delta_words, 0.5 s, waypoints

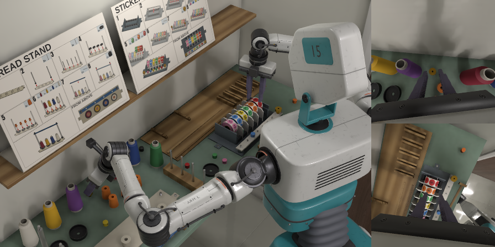R 242 1251 1582, 0 100 0, 88 0 -48, 36. L -352 1335 1197, -45 87 21, 43 0 90, 36. Base. Camera 1382, -1 66 75, 100 2 0

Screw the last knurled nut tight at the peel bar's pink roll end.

R right 0 L left 15 down 23 away 6 tipaway 0 B500500500
